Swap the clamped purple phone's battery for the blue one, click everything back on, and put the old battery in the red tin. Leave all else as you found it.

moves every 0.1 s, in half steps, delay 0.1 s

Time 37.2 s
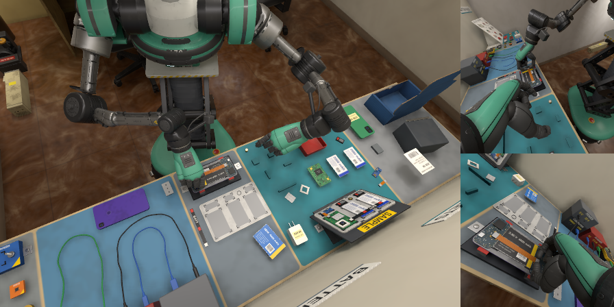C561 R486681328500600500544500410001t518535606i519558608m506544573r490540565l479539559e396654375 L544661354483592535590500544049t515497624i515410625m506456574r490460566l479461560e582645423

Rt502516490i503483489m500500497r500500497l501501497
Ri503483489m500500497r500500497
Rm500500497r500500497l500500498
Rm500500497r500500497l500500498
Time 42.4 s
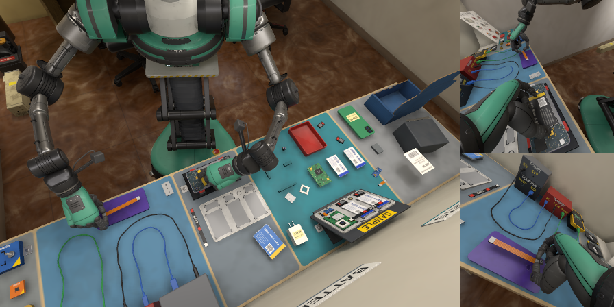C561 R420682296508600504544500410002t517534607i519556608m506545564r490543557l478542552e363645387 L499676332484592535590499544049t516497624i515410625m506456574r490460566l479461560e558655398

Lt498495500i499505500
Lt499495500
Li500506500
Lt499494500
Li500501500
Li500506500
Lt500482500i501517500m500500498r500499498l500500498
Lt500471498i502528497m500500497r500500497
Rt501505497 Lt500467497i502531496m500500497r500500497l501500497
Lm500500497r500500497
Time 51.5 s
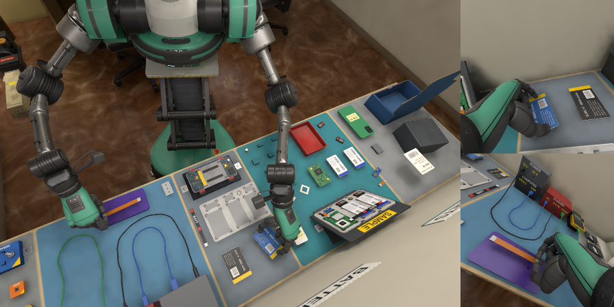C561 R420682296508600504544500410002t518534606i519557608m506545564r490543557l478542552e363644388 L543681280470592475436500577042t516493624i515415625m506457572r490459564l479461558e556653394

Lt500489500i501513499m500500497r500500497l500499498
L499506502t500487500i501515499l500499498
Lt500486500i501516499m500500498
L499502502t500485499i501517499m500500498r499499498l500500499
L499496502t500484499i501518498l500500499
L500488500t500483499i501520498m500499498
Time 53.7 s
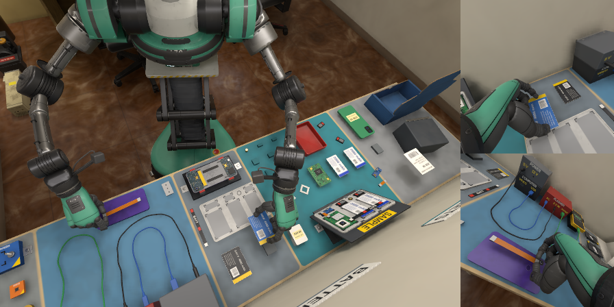C561 R420682296508600504544500410002t518534606i519557608m506545564r490543557l478542552e363645388 L535670290463592487465499594043t515494625i516416626m506456563r490457557l478459551e563651398

L466498539500540503500
L467498538500540503500
L467500538500540503500
L467500538502540501500
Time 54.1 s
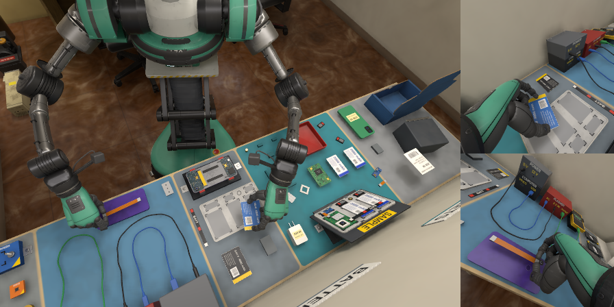C561 R420682296508600504544500410002t518534606i519557608m506545564r490543557l478542552e363645387 L527670298460592498493499600043t515494625i516416626m506456563r490457557l478459551e566652402

L467498538502538501500
L465498538500538500500
L465500538499540502500
L466500539500540503500
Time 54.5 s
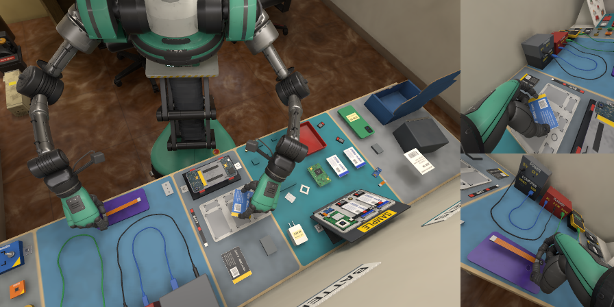C561 R420682296508600504544500410002t518534606i519557608m506545564r490543557l478542552e363645387 L520670307461591510522499598043t515494625i516416626m506456563r490457557l478459551e567652403

L467500538502540501500
L466498537502540501500
L465498538502538501500
L463500540500538503500
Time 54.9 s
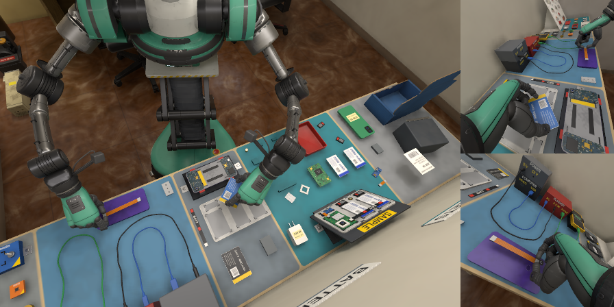C561 R420682296508600504544500410002t518534606i519557608m506545564r490543557l478542552e363645388 L514670314463591520546499589043t515494625i516416626m506456563r490457557l478459551e566652402

L465500538499540502500
L465500538500540500500
L465500538502538501500
L465500538502538501500
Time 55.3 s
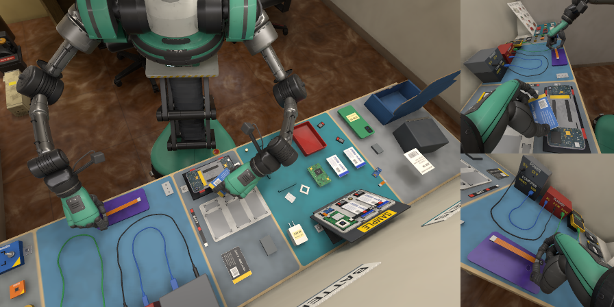C561 R420682296508600504544500410002t518534606i519557608m506545564r490543557l478542552e363645388 L507670323470591529569499573043t515494625i516416626m506456563r490457557l478459551e564653400

L465504538502540501500
L465508538499540502500
L471512531499532502500
L484514515500520500500
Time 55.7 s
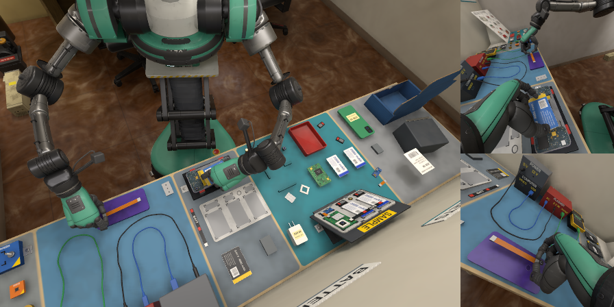C561 R420682296508600504544500410002t518534606i519557608m506545564r490543557l478542552e363645388 L499672331479590537587501549043t515494625i516416626m506456563r490457557l478459551e560654397

L495512506
L500506500502502501500
hold
L500500500500500500500
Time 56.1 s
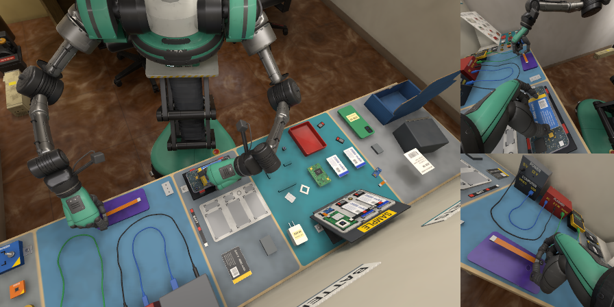C561 R420682296508600504544500410002t518534606i519557608m506545564r490543557l478542552e363645388 L498674332480590539589501545043t515494625i516416626m506456563r490457557l478459551e559654397

hold
L500500500
L498502499498498499500
L497506497498498496500
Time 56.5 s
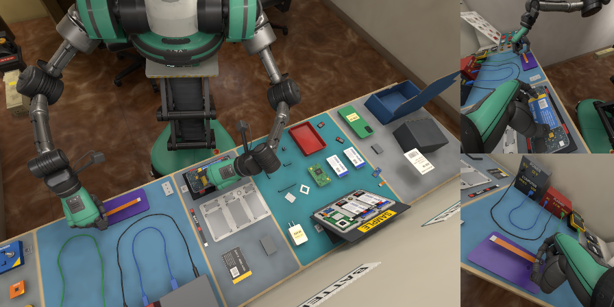C561 R420682296508600504544500410002t518534606i519557608m506545564r490543557l478542552e363645388 L498674332480590538589500545043t515494625i516416626m506456563r490457557l478459551e559654397

L497508497
L497508497
L498510499
L500512500
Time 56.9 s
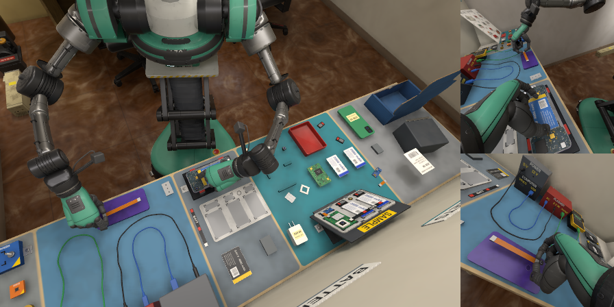C561 R420682296508600504544500410002t518534606i519557608m506545564r490543557l478542552e363645388 L498676331481591538589499546043t516494625i516416626m506456563r490457557l478459551e559654397

L502514501
L500518503
L502520501
L500522503
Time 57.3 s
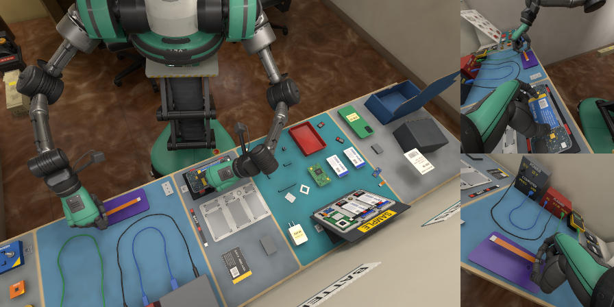C561 R420682296508600504544500410002t518534606i519557608m506545564r490543557l478542552e363644388 L498676331481591537589500546043t517494625i517416626m506456563r490457557l478459551e558654397

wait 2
L500510503t499473497i500527496
R501496498 L500500503t499485499i499513499m500500504r500501502l501501503
R501478498 L500496503t498500500i498497500m500502508r500502507
R507460504 Lt499505500i499492500m500501508r500502508l501502506
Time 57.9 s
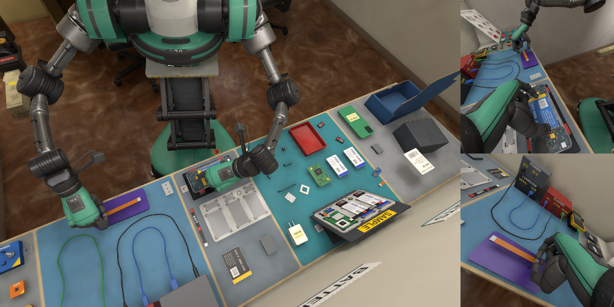C561 R420682296508600504544500410002t518534606i519557608m506545564r490543557l478542552e363644387 L498676331482591538589499545043t516493625i516416626m506456566r490458558l479460553e559654397

R537454519499502502500 L500494500t499506500i499491500m500500506r500501506l500501505
R569462536 L500492500t499507499i499491499m500499504r500501503
R590478543 L507478501500496500500t499502499i499498499r500500502l500500502
R594492544500500503500 L520466499499488502500r500500501
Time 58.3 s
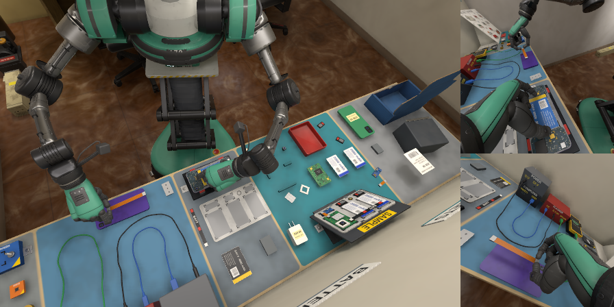C561 R430673301508600503543500410002t518534606i519557608m506545564r490543557l478542552e365644385 L498675331482591538589499546053t515500624i515406625m506456574r490460565l478461558e559654397

R596498545 L549464492499478502500t500499500i500502500
R594500547500502503500 L576472489502470501500
R594500547 L593480487502464501500
R596500545499500502500e548514475 L595486487500464503500
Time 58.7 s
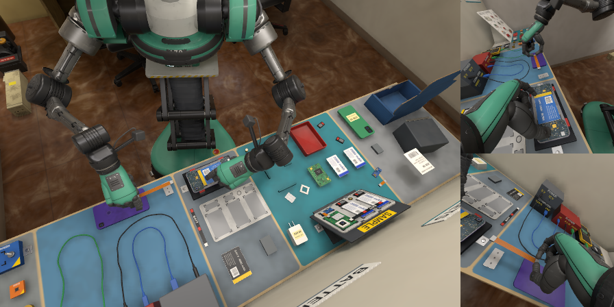C561 R449673310506600503542500409002t518534606i519557608m506545564r490543557l478542552e374648381 L509668329475591534580500561052t515499624i515408625m506456574r490460566l479461559e567652402

R594500544499500502500e552512473 L597488486500464503500
R594500544499502502500e559512474 L597490486502464501500
R594502544 L595490484500464500500
R591502544499502502500 L594490486500464500500
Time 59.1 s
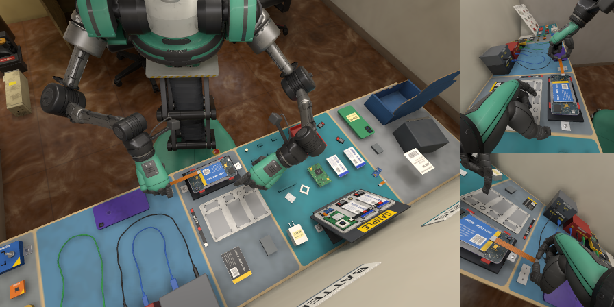C561 R469673319505600502541500409002t518534606i519557608m506545564r490543557l478542552e386651376 L529666326465590526561500580052t515499624i515408625m506456574r490460566l479461559e574649411

R581510541 L595490487502464501500
R566514533500500503500 L595490487502464501500e526478531
R540516518 L593492487500466500500
R513514506 L584496488499468502500
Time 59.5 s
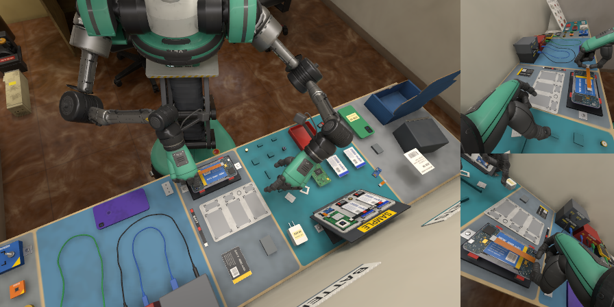C561 R485675327503600502540500409002t518534606i519557608m506545564r490543557l478542552e397653374 L549664323459590516538500593052t515499624i515408625m506456574r490460566l479461559e580645417

R500512500 L558504491500476500500
L531510495500486500500
L513508498
hold
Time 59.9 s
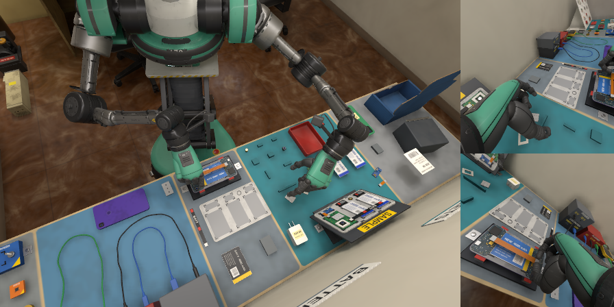C561 R486677327504600502540500409002t518534606i519557608m506545564r490543557l478542552e397653374 L560665321456589510523501597052t515499624i515408625m506456574r490460566l479461559e581645419

hold
hold
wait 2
L497500500
hold
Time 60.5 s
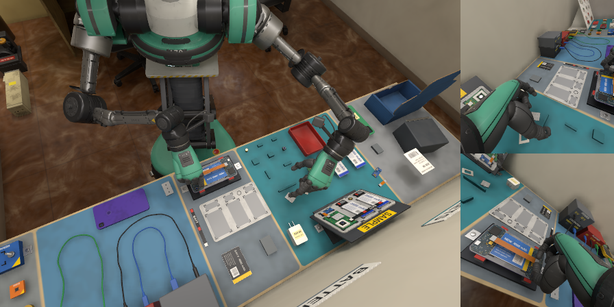C561 R486677327504600502541500409002t518534606i519557608m506545564r490543557l478542552e396653374 L560665321456589510524501597052t515499624i515408625m506456574r490460566l479461559e581645419

hold
L500498500
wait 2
R500502503
R499506504
R499510504497502500500
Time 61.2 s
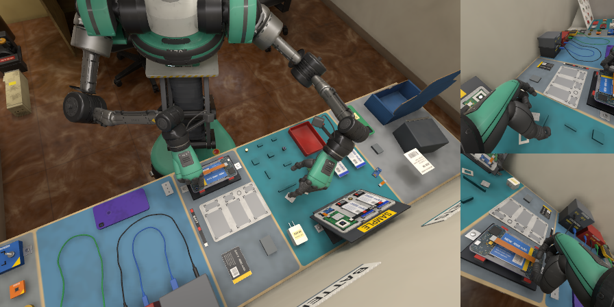C561 R486677327504600502541500409002t518534606i519557608m506545564r490543557l478542552e396654374 L560665321456589510524501597052t515499624i515408625m506456574r490460566l479461559e581645419

R500510503
R500508503500500500500
R500506500
R500506500
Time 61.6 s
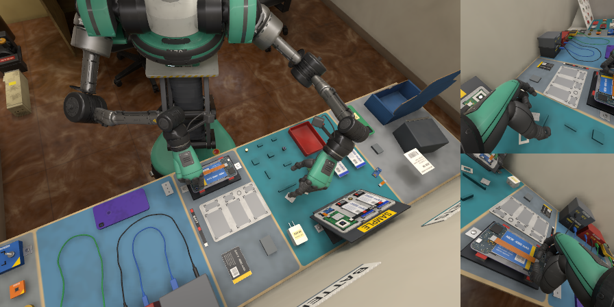C561 R486679328503600501540500408002t518534606i519557608m506545564r490543557l478542552e396654375 L560665321456589510524501597052t515499624i515408625m506456574r490460566l479461559e581645419

R500506500
hold
hold
hold
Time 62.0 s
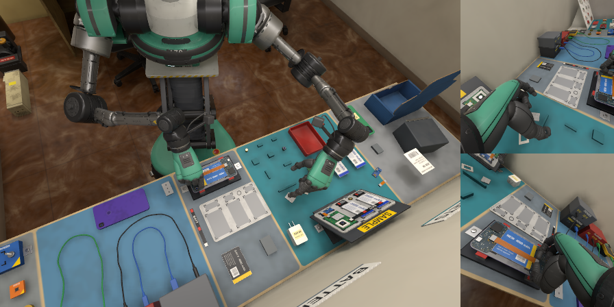C561 R486680328504600501540500408002t518534606i519557608m506545564r490543557l478542552e396655375 L560665321456589510524501597052t515499624i515408625m506456574r490460566l479461559e581645419

Rt500502499i500498499
R500498500t501500500i500499500
R500496500t500499500i500501500
R500492500t500498500i500502500
R500488500t500497500i500503500
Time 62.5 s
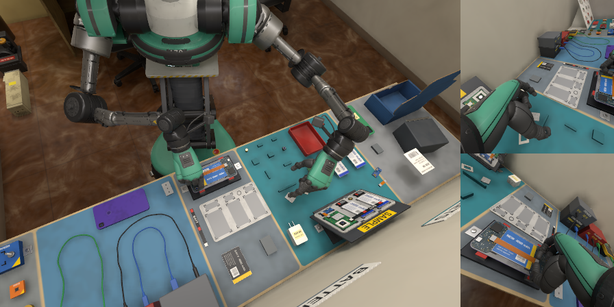C561 R486680328503600501540500408002t518533606i519557608m506545564r490543557l478542552e396655375 L560665321456589510524501597052t515499624i515408625m506456574r490460566l479461559e581645419

R503484503t500496500i499506500m500499505r500499502l500500502
R525488514499496504500t500498500m500499507r500497504l501498505
R549494526498494506500m500499507r500499503
R553500530498494506500m500500505r500500502l500499502
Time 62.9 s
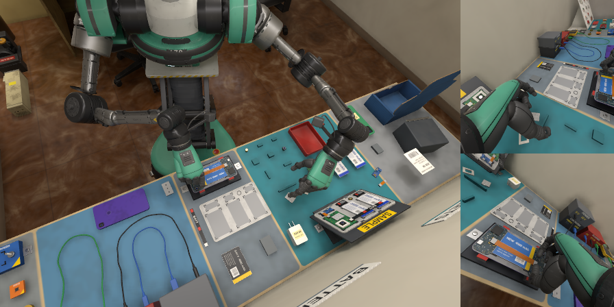C561 R489677329502600501542500409008t518530606i518563608m506543569r490541560l479540555e401654374 L560665321456589510524501597052t515499624i515408625m506456574r490460566l479461559e581645419

R544502525m500500503r500500502l500500502
R524500512499498502500m500500502
Rr500500502
Rm500500501r500500502l500500502
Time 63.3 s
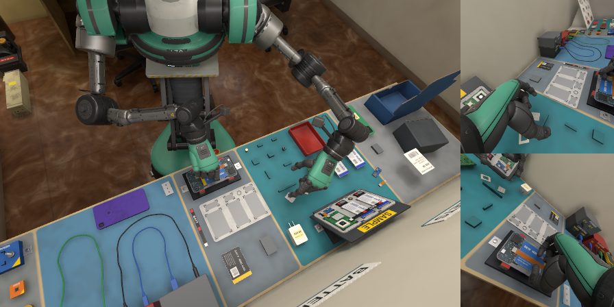C561 R497677333500600500544500410008t518530606i518564608m506543573r490541562l479540558e406654373 L560665321456589510524501597052t515499624i515408625m506456574r490460566l479461559e581645419

hold
Rt500503500i501496499r500499503l500499502
Rt500505500i501494499
hold
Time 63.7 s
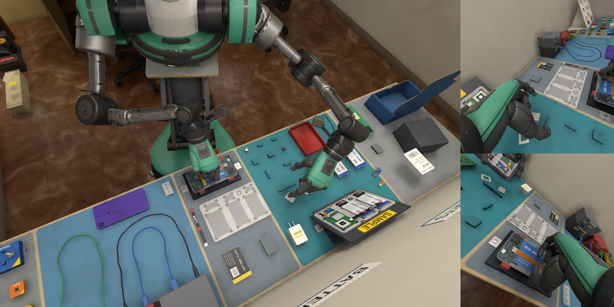C561 R496677333500600500544500410004t518532606i518560608m506543574r490540566l478539560e406654373 L560665321456589510524501597052t515499624i515408625m506456574r490460566l479461559e581645419

Ri500495500
Rt500502500i500495500
hold
Rt500502500i501495500
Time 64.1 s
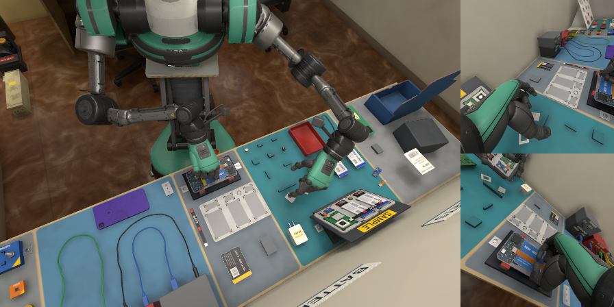C561 R496677333500600500544500410000t518536606i519555608m506543574r490540566l478539560e406654373 L560665321456589510524501597052t515499624i515408625m506456574r490460566l479461559e581645419

Rt500503500
hold
Rt500504500i500499500
R502500501t500504500
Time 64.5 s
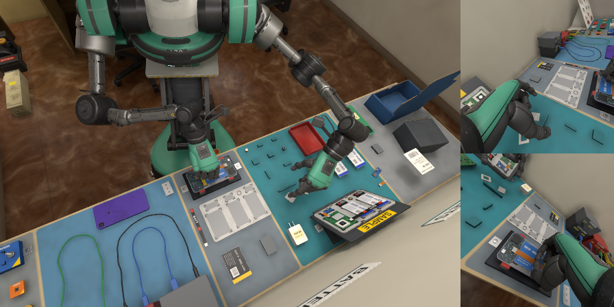C561 R496677333500600500544500410000t518538607i519552608m506543574r490540566l478539560e406654373 L560665321456589510524501597052t515499624i515408625m506456574r490460566l479461559e581645419

R502504501t500505500
R500510503501500498500t500502498i500497498r500500499l501500499
R499518502t500502498m500500497r500500497l501500497
R497522500
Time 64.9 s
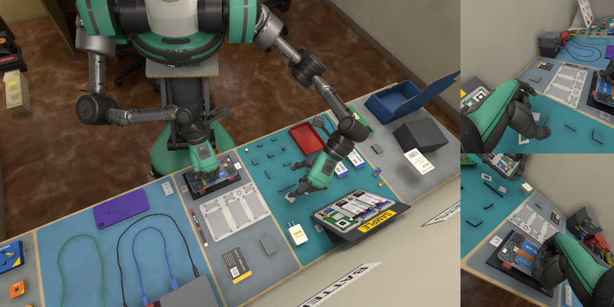C561 R497679334500600500544500410000t517540607i519552608m506543573r490540565l479539559e405655374 L560665321456589510524501597052t515499624i515408625m506456574r490460566l479461559e581645419

R496522502m500500497r500500497l500500497
R495524503t501505498i501495498m500500497l500501498e490504502
R496524502t501509496i501492496m500500497r500500497l500501498
Ri502491496m500500497l501501498
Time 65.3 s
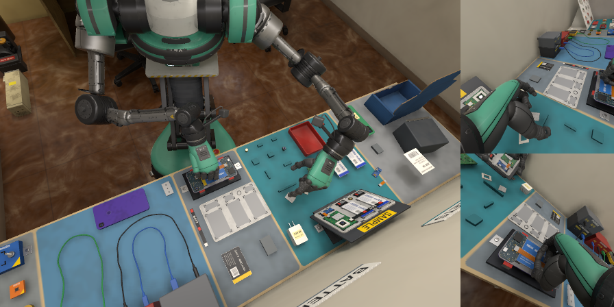C561 R497680333502600499544499410000t518541605i520551606m507543570r491540562l479539556e405655374 L560665321456589510524501597052t515499624i515408625m506456574r490460566l479461559e581645419

R497522503t501509496m500500497r500500497l500501498
Rm500500497r500500497l500501498
R493520499t502508497
R494508498t501501500i500501500m500500501r500500501l501499500
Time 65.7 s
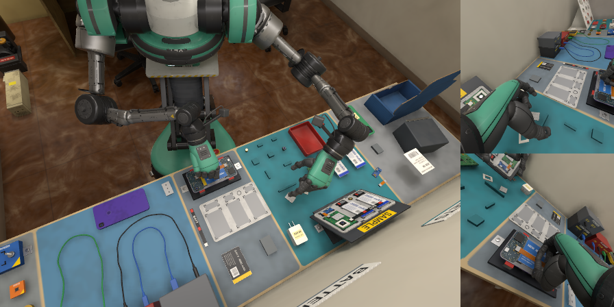C561 R497680334502600499544498410000t517541605i520551606m507543566r491540559l479541553e405655374 L560665321456589510524501597052t515499624i515408625m506456574r490460566l479461559e581645419

R497494497t499487504i497516503m500501504r499500504l501499504
R498482496t498479503i496527503m500500504r500499504l500499504
R497472497t498478503i497525502r499501505
R484474497t499485501m500500505r500501504l500500502
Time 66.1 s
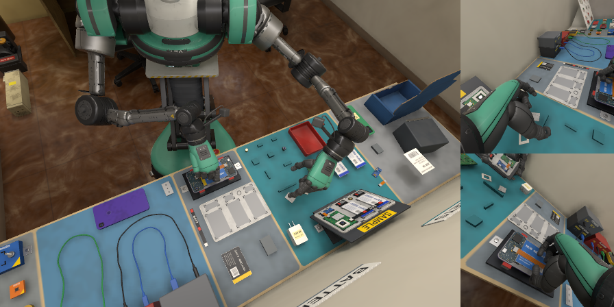C561 R496677333501600500544500410022t515522608i516574609m507543570r490539563l479539557e405654373 L560665320456589510524501597052t515499624i515408625m506456574r490460566l479461559e581645419

R467484490t500493499l500500502
R439496479
R417504471l500500501
R407508467e416494518
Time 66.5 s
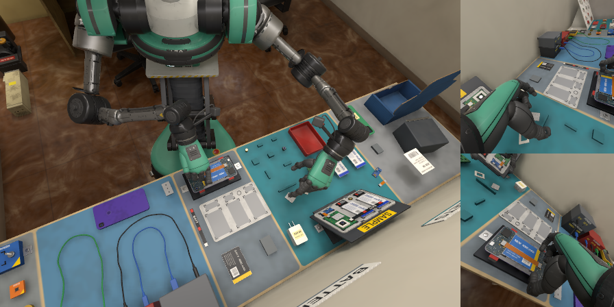C561 R485676329500600500544500410031t515515607i516579609m507544574r490540566l478539559e396654374 L560665321456589510524501597052t515499624i515408625m506456574r490460566l479461559e581645419

R405510469
R408512469
R417516474
R445518481
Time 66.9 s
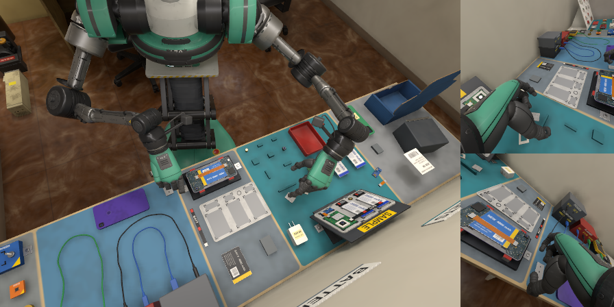C561 R466679323500600500544500410031t515515607i516579609m507544574r490541566l478540559e380652379 L560665321456589510524501597052t515499624i515408625m506456574r490460566l479461559e581645419

R472518489
R491512498
hold
hold
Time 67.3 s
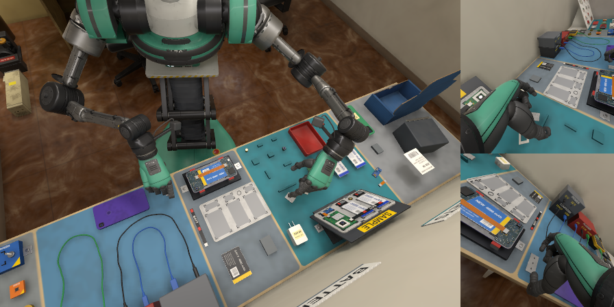C561 R462681322500600500544500410031t515515607i516579609m507544574r490541566l478540559e377652381 L560665321456589510524501597052t515499624i515408625m506456574r490460566l479461559e581645419

R501512498500496500500
R503524497498494499500
R503530500498494499500
R502528501500496500500
R500520500
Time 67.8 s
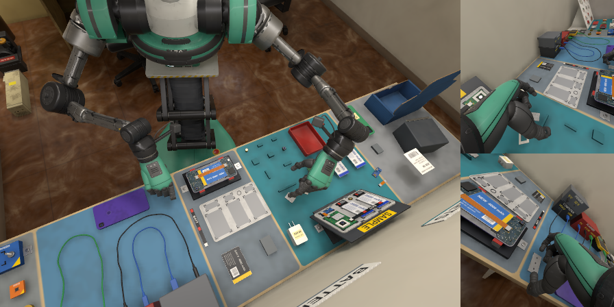C561 R463686322501600500547500412031t515515607i516579609m507544574r490541566l478540559e377653383 L560665321456589510524501597052t515499624i515408625m506456574r490460566l479461559e581645419

R500512500
R500506500
hold
hold
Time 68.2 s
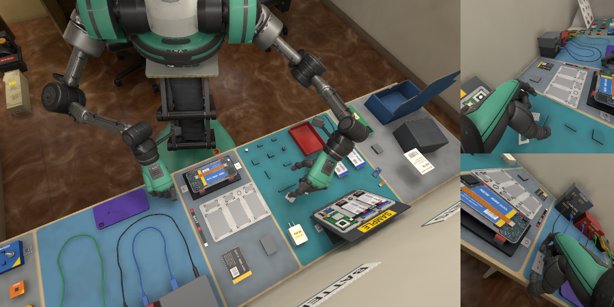C561 R463688322501600500548500412031t515515607i516579608m507544574r490541566l478540559e377654383 L560665321456589510524501597052t515499624i515408625m506456574r490460566l479461559e581645419

Rt501504499i500495499
hold
Rt501504499
Ri500499500
Rt500504499i501496499m500500499r500500499
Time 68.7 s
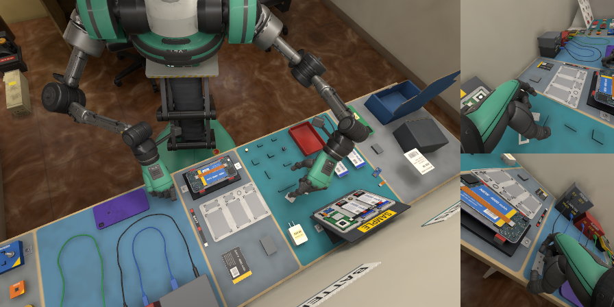C561 R463688322500600500547500412026t516519606i516575608m507544574r490541566l478540559e377654383 L560665321456589510524501597052t515499624i515408625m506456574r490460566l479461559e581645419

Rm500500498r500500498l501500499
Ri501495499l501500498
Rm500500498r500500498
Rt500505499i500494498m500500498
Rt500506499r500500498l500500499
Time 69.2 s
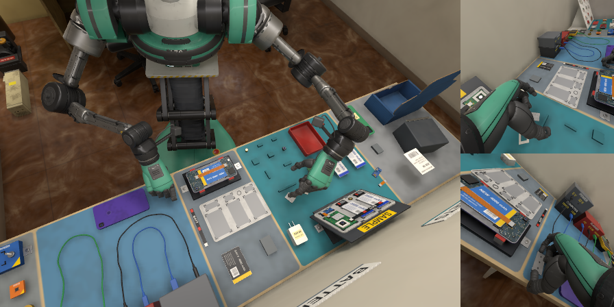C561 R463688322501600500547500412025t516519606i517575608m507544571r490540563l479540557e377654383 L560665321456589510524501597052t515499624i515408625m506456574r490460566l479461559e581645419

R500498500
R500492500t500507499i501492498m500500499l500500499
R500484500
R500478500t501509498i502491497m500500498r500501499l500501499
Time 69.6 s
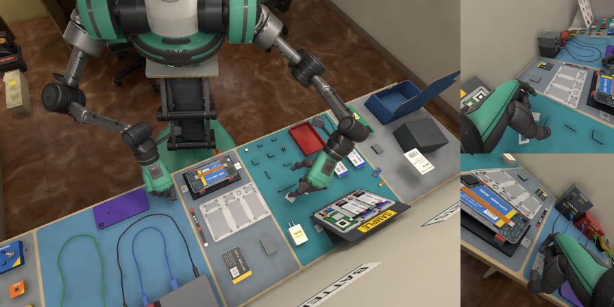C561 R463688322500600500547500412025t516519607i516575608m507544570r490540562l479540556e377654383 L560665321456589510524501597052t515499624i515408625m506456574r490460566l479461559e581645419

R500472500
R502468501t501511497i502490497r500501499l500500499
R500474503
Rt501512496i501489496m500500499r499500499l500500499
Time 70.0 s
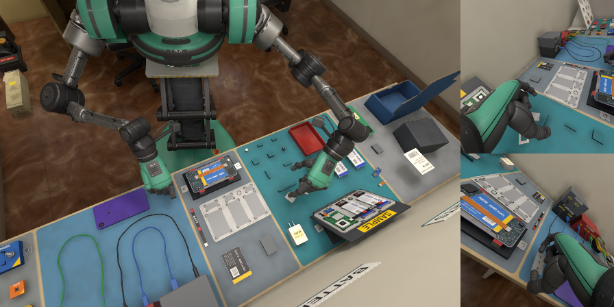C561 R463682322501600500547500412025t516519607i517574608m507544568r490541561l479540555e377652381 L560665321456589510524501597052t515499624i515408625m506456574r490460566l479461559e581645419

R498496499
Rt500513496i501487495m500500499r500500499
hold
R504490501t500514496i502486495m500500499r500501499l501500499
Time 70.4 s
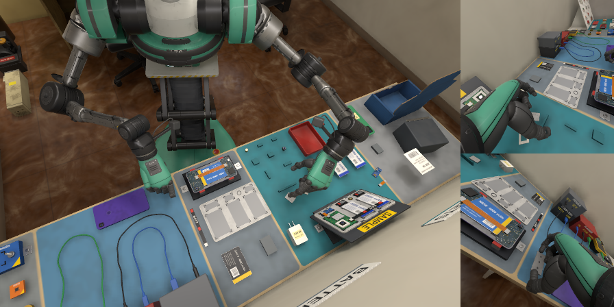C561 R463681322500600500547500412025t517519607i516575608m507544567r490541560l478540554e377652381 L560665321456589510524501597052t515499624i515408625m506456574r490460566l479461559e581645419

R515474505e507488485
R541466511t501515495i503484494m500500499r500501498
R574476521501502498500
R593492524501504498500t501517495i503483494m500501499l500501499
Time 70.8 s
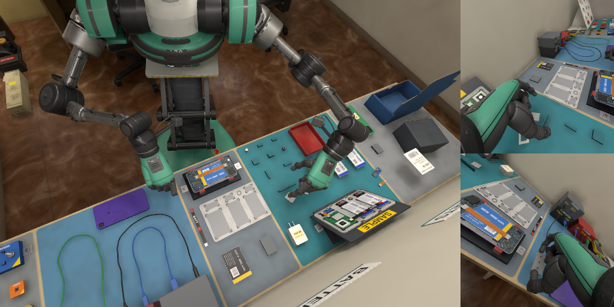C561 R468676323501600500547500412025t517519607i517575608m507544566r490542559l479540554e383651377 L560665321456589510524501597052t515499624i515408625m506456574r490460566l479461559e581645419

R591502523501504498500
R569508518t500518494i502482493m500500499
R536512510
R510512503t501519493i503481492m500500499r500500499l500500499
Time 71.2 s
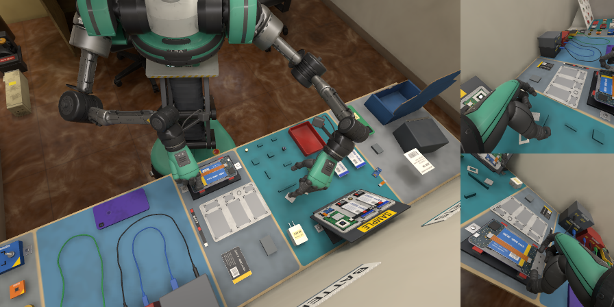C561 R484676327502600501545500411025t517519607i517574608m507545565r490542558l478541553e395653374 L560665321456589510524501597052t515499624i515408625m506456574r490460566l479461559e581645419

hold
Rt501521492m500501499
Ri504480491m500500499r499501499
hold
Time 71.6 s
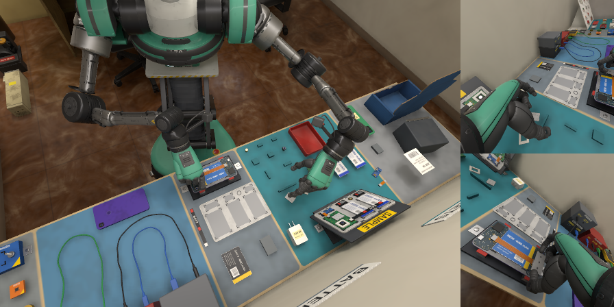C561 R486678327502600501545500411025t517519607i516575608m507545564r490542557l478541552e396653374 L560665321456589510524501597052t515499624i515408625m506456574r490460566l479461559e581645419

R500500500500502497500
R501502498504502493500
R501504498505502491500
R498504499504500493500
